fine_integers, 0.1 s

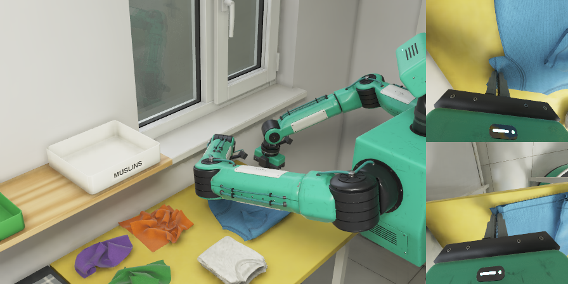R 679 -139 800, 5 1 -100, -99 -10 -5, 4. L 715 75 813, 6 1 -100, -93 36 -6, 4. Base. Camera -435 1129 1907, 65 -58 -49, -67 -75 0
67910,-13928,79986,-23021,20750,-492,359,71464,7520,81299,-17445,25376,-378,382,0,0,0

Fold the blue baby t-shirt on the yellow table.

67646,-13939,80351,-22845,20572,-897,357,70887,7504,82483,-17911,24646,-525,368,1,1,0
